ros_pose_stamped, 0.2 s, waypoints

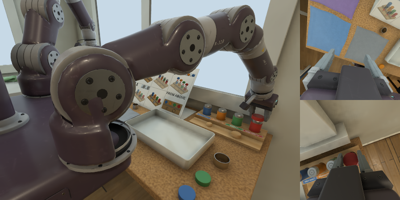R 707 -345 106, 49 -8 -87, -18 -98 0, 45. L 361 432 246, 8 2 -100, 18 -98 0, 94. Base. Camera -31 -401 393, 67 65 -37, 70 -71 2
right_pose: {position: {x: 0.7071, y: -0.3451, z: 0.1061}, orientation: {x: 0.962, y: -0.087, z: 0.257, w: 0.021}}
right_gripper: {position: 0.0449}
left_pose: {position: {x: 0.3612, y: 0.4322, z: 0.2458}, orientation: {x: -0.995, y: -0.089, z: -0.042, w: 0.005}}
left_gripper: {position: 0.0940}
base: {forward: 0.0000, left: 0.0000, turn_left: 0.000}

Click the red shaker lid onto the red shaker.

right_pose: {position: {x: 0.7072, y: -0.3451, z: 0.1052}, orientation: {x: 0.962, y: -0.087, z: 0.257, w: 0.021}}
right_gripper: {position: 0.0350}
left_pose: {position: {x: 0.3612, y: 0.4323, z: 0.2457}, orientation: {x: -0.995, y: -0.089, z: -0.042, w: 0.005}}
